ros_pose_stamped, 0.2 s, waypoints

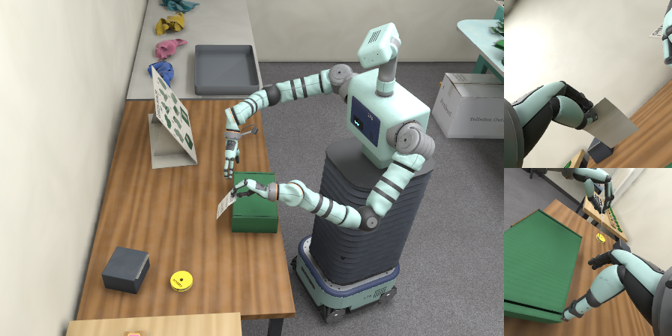R 611 -91 136, -7 8 -99, 65 76 2, 81, tips 13 -11 103, 18 90 104, 3 90 105. L 683 101 197, 72 -33 -61, -55 25 -80, 0, tips 13 -35 103, 18 -43 104, 3 -44 104. Base. Camera 1130 1158 1292, -33 -69 -65, -92 40 4
right_pose: {position: {x: 0.6108, y: -0.0915, z: 0.1358}, orientation: {x: -0.348, y: -0.936, z: -0.028, w: 0.047}}
right_gripper: {position: 0.0806}
right_thumb: {thumb_x: 0.0127, thumb_y: -0.0108, thumb_z: 0.1030}
right_index: {index_x: 0.0175, index_y: 0.0895, index_z: 0.1041}
right_middle: {middle_x: 0.0034, middle_y: 0.0895, middle_z: 0.1052}
left_pose: {position: {x: 0.6832, y: 0.1005, z: 0.1973}, orientation: {x: -0.485, y: 0.754, z: -0.373, w: 0.241}}
left_gripper: {position: 0.0000}
left_thumb: {thumb_x: 0.0130, thumb_y: -0.0346, thumb_z: 0.1031}
left_index: {index_x: 0.0178, index_y: -0.0428, index_z: 0.1045}
left_middle: {middle_x: 0.0031, middle_y: -0.0443, middle_z: 0.1043}
base: {forward: 0.0000, left: 0.0000, turn_left: 0.000}

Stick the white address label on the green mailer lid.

right_pose: {position: {x: 0.6118, y: -0.0907, z: 0.1352}, orientation: {x: -0.348, y: -0.936, z: -0.026, w: 0.047}}
right_thumb: {thumb_x: 0.0126, thumb_y: -0.0105, thumb_z: 0.1029}
right_index: {index_x: 0.0175, index_y: 0.0895, index_z: 0.1042}
right_middle: {middle_x: 0.0035, middle_y: 0.0893, middle_z: 0.1050}
left_pose: {position: {x: 0.6843, y: 0.1012, z: 0.1963}, orientation: {x: -0.485, y: 0.754, z: -0.373, w: 0.239}}
left_thumb: {thumb_x: 0.0141, thumb_y: -0.0429, thumb_z: 0.0999}
left_index: {index_x: 0.0167, index_y: -0.0363, index_z: 0.1016}
left_middle: {middle_x: 0.0033, middle_y: -0.0414, middle_z: 0.1027}
base: {forward: -0.0224, left: -0.0214, turn_left: 0.015}
